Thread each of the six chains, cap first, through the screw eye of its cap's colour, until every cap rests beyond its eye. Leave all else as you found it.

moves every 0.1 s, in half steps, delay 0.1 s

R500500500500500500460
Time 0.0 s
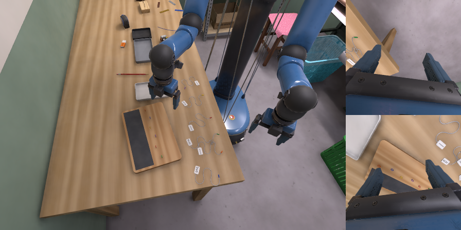C557 R492656363500600500588500452094e520617436 L587660327500600500588500452094e618624397

R502498501500500500460 L500488500495500502500
R505496504500500500460 L500472500486500507500
R525500522498514504500 L501446503476500511500
R555510544495536507460 L501416503468500514500
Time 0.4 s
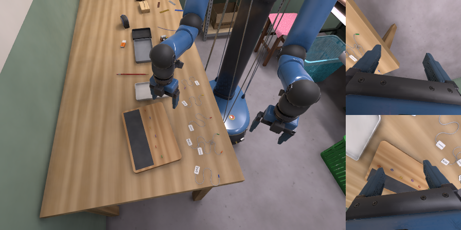C557 R495656365499600500585501448070e522618438 L587654327495599489588499452094e619626401

R577522559494552508460 L501394503464500517500
R583532569497562507460 L501386503462502518500
R585542570499566506473 L500386500462502516500
R584548567499566508500 L501388498465502515500
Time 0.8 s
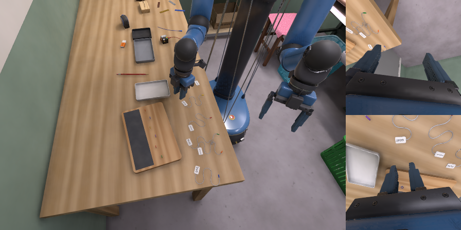C557 R512662380492600499554503416014e533628455 L587630327483591462588496452094e621628405

R582554566497568507500 L499396497465502515500
R580558563494568508500 L498410499465502515500
R566556553492556508500 L500432500473502512500
R547552538494536504500 L500458500486500507500
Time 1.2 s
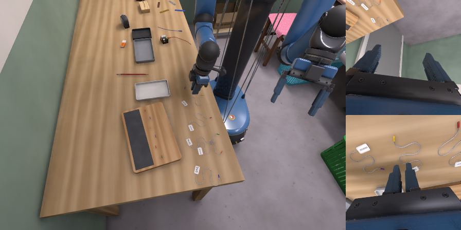C557 R529675393485599500508501400014e539632472 L587610327473576441587494452094e622628406

R525542522497520501500 L498480499
R508526506 L498494499
R502512501
hold
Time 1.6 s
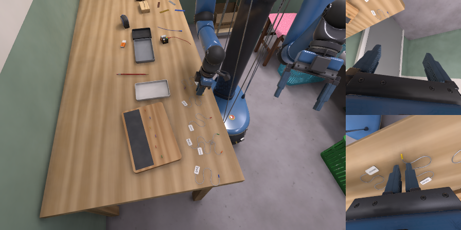C557 R533681396484599500499500400014e539633476 L587607327472575440587494452094e622628405

hold
hold
L500498500
R501502498
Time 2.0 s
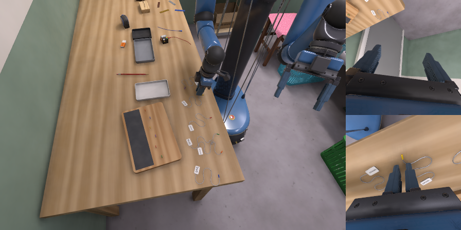C557 R533681397484599500500500400014e539633476 L587607327472575440588494452094e622628405

R503512497
R505518498
R503512499
R500506500
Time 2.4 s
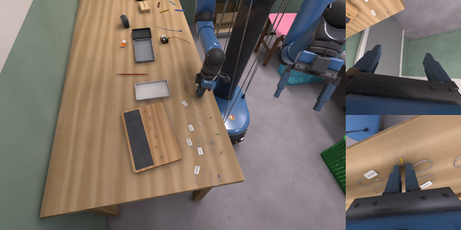C557 R534684396484599500500500400014e539633476 L587607327472575440587494452094e622628405

R500506500
R500506500
R500504500
R500504500
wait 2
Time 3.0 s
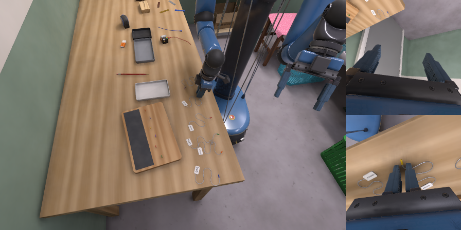C557 R534685396484599500500500400014e539633476 L587607327472575440587494452094e622628405

hold
R500502500500500500486
R500500500
hold
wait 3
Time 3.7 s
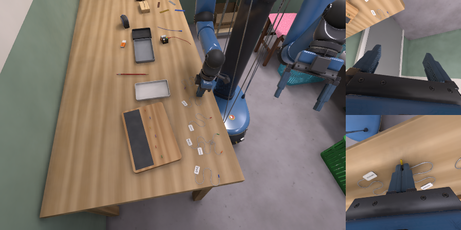C557 R534685396484599500500500400000e539633476 L587607327472575440588494452094e622628405

L500500500
hold
hold
R500492500
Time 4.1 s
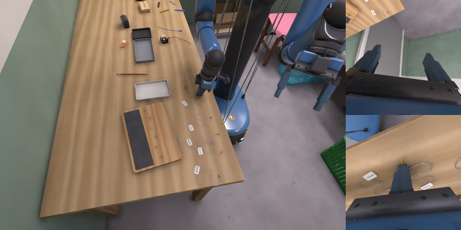C557 R534685396484599500500500400000e539633476 L587607327472575440587494452094e622628405

R500484500
hold
hold
hold
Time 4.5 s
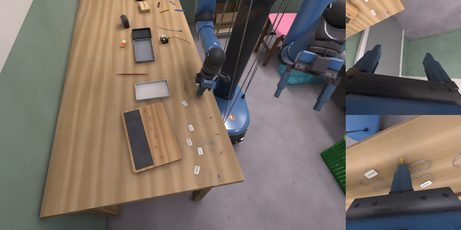C557 R534683396484599500500500400000e539633475 L587607327472575440587494452094e622628405

hold
R498480499
R495460496500498500500
R484434482503484499500
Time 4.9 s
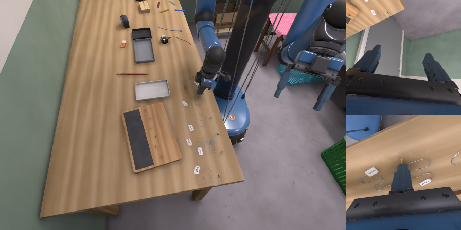C557 R533679396484599500500500400000e539633475 L587607327472575440587494452094e622628405

R469414465505466498500
R460414452500444500500
R455426443494424499500
R452438440495416502500
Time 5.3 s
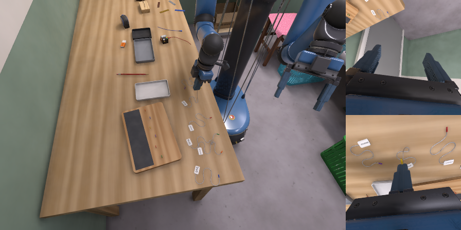C557 R525661386487599493541499409000e538631464 L587607327472575440587494452094e622628405

R449446436497414507500
R450452435500412509500
R450458435505412509500
R447464436509412510500
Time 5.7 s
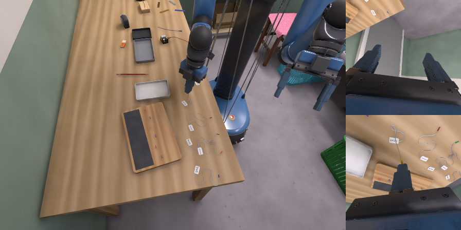C557 R514650371489598485589503454000e533626451 L587607327472575440587494452094e622628405

R446472438511412509500
R448478438515412506500
R450484444516410503500
R451494448518408499500
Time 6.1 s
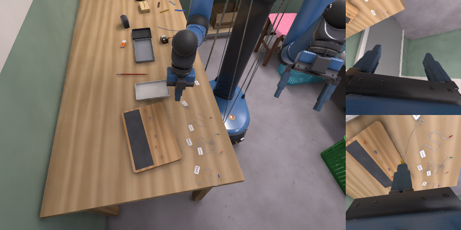C557 R502645357494599490597508521000e525617434 L587607327472575440588494452094e622628405

R453504451519406495500
R460516461512408497500
R468528473502408496500
R479544489497408497500
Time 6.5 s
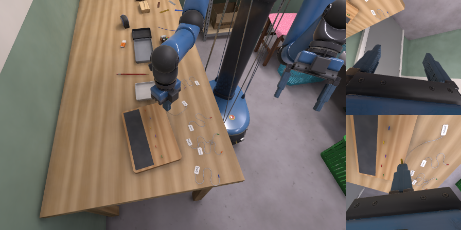C557 R493649348501600499560500580000e518606423 L587607327472575440587494452094e622628405

R487554499494406498500
R498564510494404498500
R504570517494406498500
R505572519494424498500
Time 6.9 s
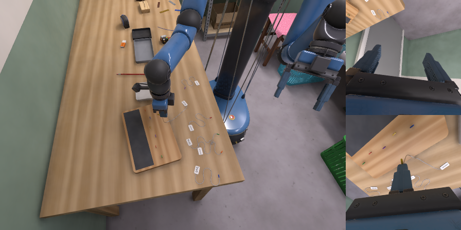C557 R492663350505600498491503600000e517608426 L587607327472575440587494452094e622628405

R505568518496448498500
R506550511496474500500
R503530503497492501500
R501512503
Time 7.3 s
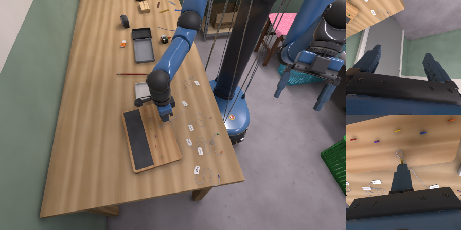C557 R493674352507600497467505594000e517611429 L587607327472575440587494452094e622628405

R500502500
R500500500
hold
hold
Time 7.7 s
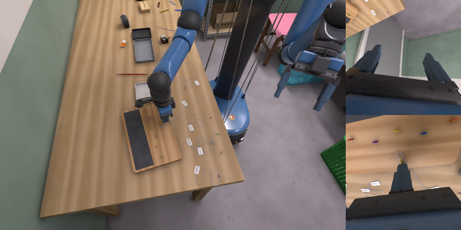C557 R493675352506600497467505594000e517611429 L587607327472575440587494452094e622628405

hold
hold
hold
hold
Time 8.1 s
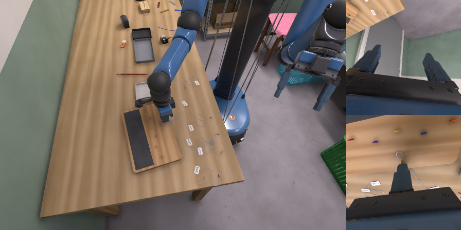C557 R493675352506600497467505594000e517611429 L587607327472575440587494452094e622628405

R498500499
R488510497
R477518492
R474520491
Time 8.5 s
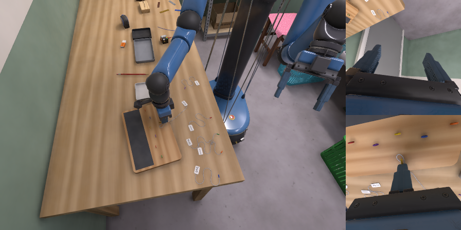C557 R490677351507600497468505594000e516609427 L587607327472575440587494452094e622628405

R472516490
R473512493
R473508493
R479504493
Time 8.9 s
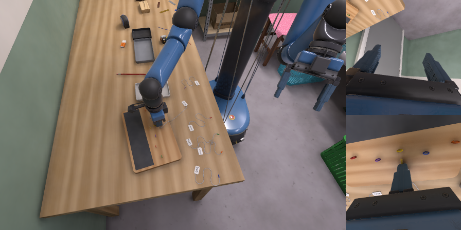C557 R484680349507600497467505594000e511603422 L587607327472575440587494452094e622628405

R487500494
R490500498
R490498498
R490498498
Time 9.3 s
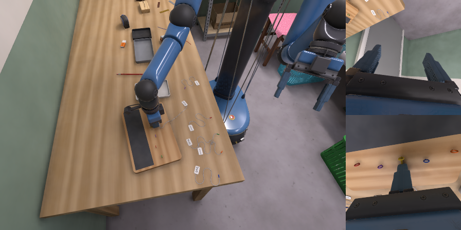C557 R481680348507600497467505594000e509600420 L587607327472575440587494452094e622628405

R488500497
R490500498
R494498498500500500518
R498500499
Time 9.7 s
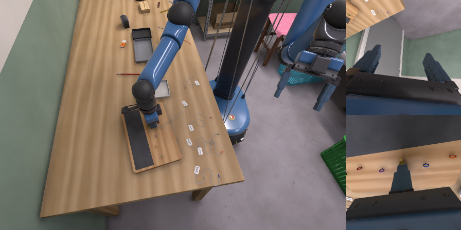C557 R479680348507600497468505594000e508597419 L587607327472575440587494452094e622628405

hold
hold
hold
hold
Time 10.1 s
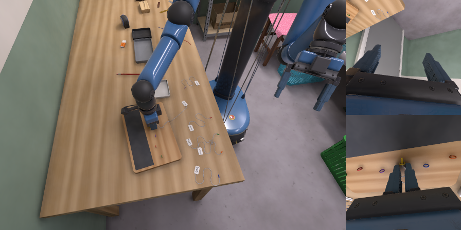C557 R479680348507600497467505594018e508596418 L587607327472575440587494452094e622628405

hold
R500498500
R500496500
hold
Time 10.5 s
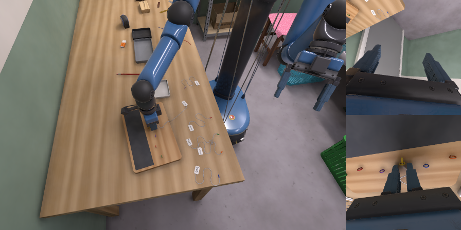C557 R479680348507600497467505594018e508596418 L587607327472575440587494452094e622628405

hold
R490500498498502506500
R476500494497504512500
R471504492495504515500
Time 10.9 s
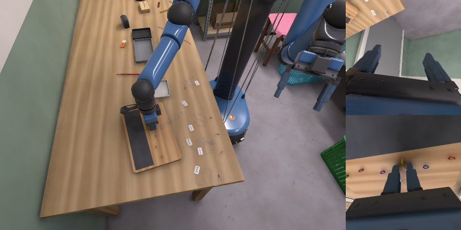C557 R477680347502600495469505595018e508596419 L587607327472575440587494452094e622628405

R471504492495504517500
R478504495494504513500
R485504495496502509500
R492504499
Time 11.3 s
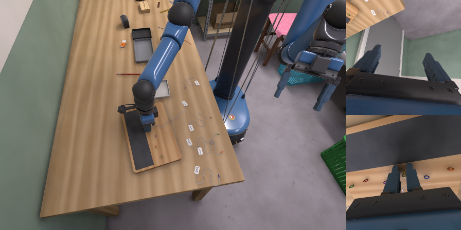C557 R472681346492599492471505595018e508597419 L587607327472575440587494452094e622628405

hold
hold
R500500500500502500482
hold
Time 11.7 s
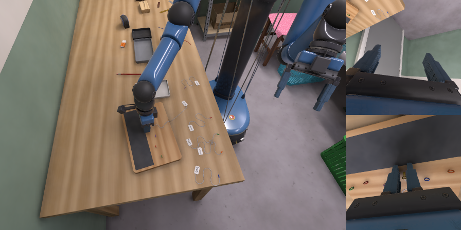C557 R471681345492599492471505596018e508597419 L587607327472575440587494452094e622628405

hold
hold
hold
hold
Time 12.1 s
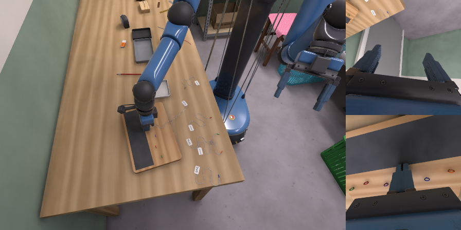C557 R471681345492599492471505596003e508597419 L587607327472575440587494452094e622628405

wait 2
R496498500499500502500
R492496499498500506500
R486494496499500508500
R483496495498500510500
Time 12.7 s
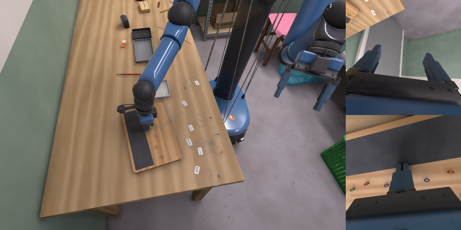C557 R470681345489599491471505596003e508598419 L587607327472575440587494452094e622628405

R477496492496500514500
R475498491495500515500
R475498491495502515500
R479498493496502514500
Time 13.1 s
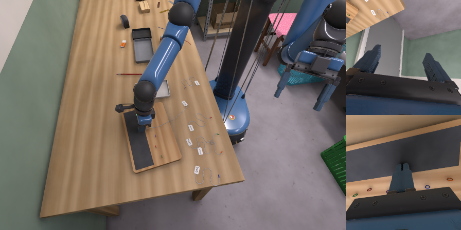C557 R465680343479597489471505596003e509597419 L587607327472575440587494452094e622628405

R483498493495500511500
R489498495497500507511
R494500499
hold
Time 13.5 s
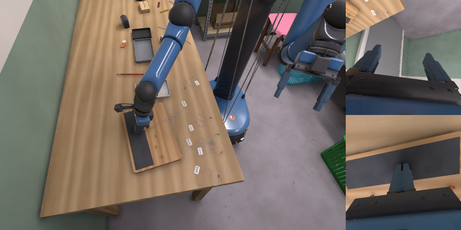C557 R462680342472595486471505596003e509597419 L587607327472575440587494452094e622628405

hold
hold
hold
R502490501
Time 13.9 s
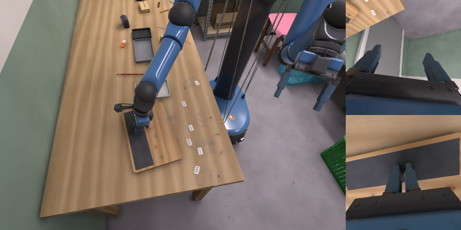C557 R462680342472595486471505596014e509597419 L587607327472575440587494452094e622628405

R505478504
R516466518503496499500
R527460533505492498500
R543462556511484496500
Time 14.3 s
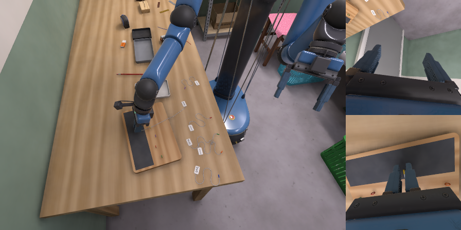C557 R464675345473595487469504595014e513607426 L587607327472575440587494452094e622628405

R561466576517474492500
R571476588518468488500
R576486592519468486500
R578496593519468486500
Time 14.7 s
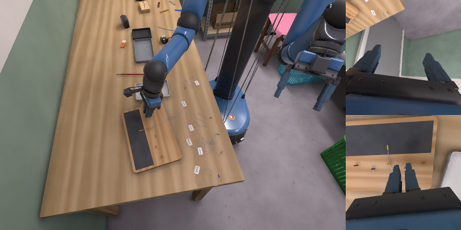C557 R477668362481598493451497587014e520620441 L587607327472575440587494452094e622628405

R578502593517468486500
R577506594515470485500
R575510594515470485500
R576516592513470486500
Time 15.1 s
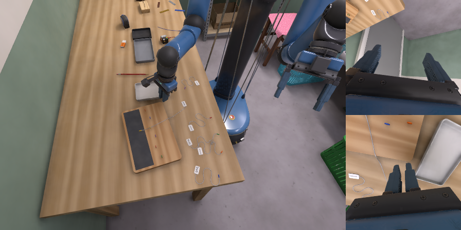C557 R494668382492600501431494573014e528628456 L587607327472575440587494452094e622628405

R574522591506470487500
R574528591504468486500
R571536588506468485500
R558538571508474486500
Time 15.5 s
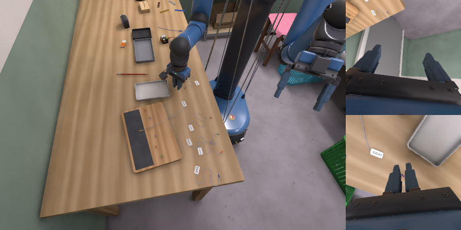C557 R510673403501600505416498554014e536633476 L587607327472575440587494452094e622628405

R538536547511486490500
R520528524511494494500
R508516508509498495500
R502506501
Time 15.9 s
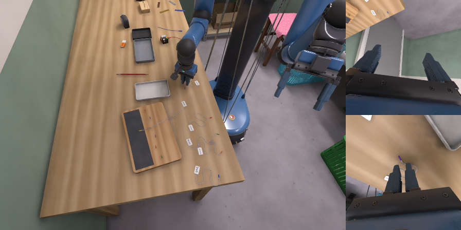C557 R518680412506599513411500545014e537633480 L587607327472575440588494452094e622628405

hold
hold
hold
R500502500
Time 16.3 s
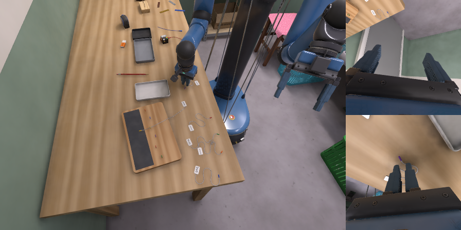C557 R518681412507599514411500545014e537633479 L587607327472575440587494452094e622628405

R503508499
R503516499
R502516501
R500514500500502500500
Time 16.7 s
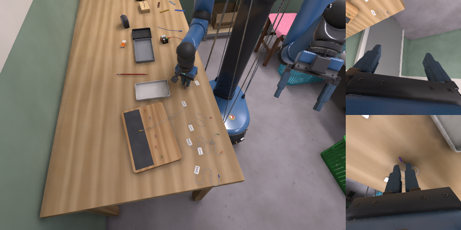C557 R518683412507599514411500545014e537633480 L587607327472575440587494452094e622628405

R500510500
R500504500500500500500
R500502500
hold
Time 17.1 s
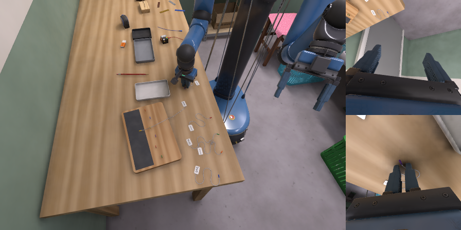C557 R518685412507599514411500546014e537633480 L587607327472575440587494452094e622628405

R500502500500500500486
hold
hold
hold
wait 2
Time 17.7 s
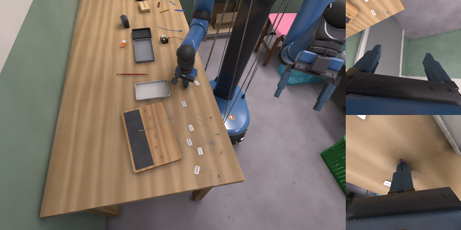C557 R518685412507599514411500546000e537633480 L587607327472575440588494452094e622628405

R500500500
R500492500
R500486500
R500488500
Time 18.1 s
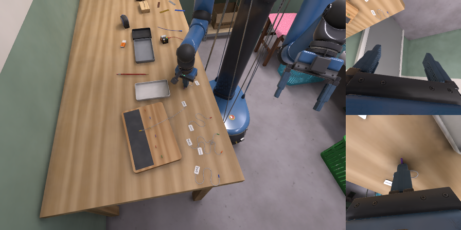C557 R518684412507599514411500546000e537633480 L587607327472575440587494452094e622628405

hold
hold
hold
R500506500
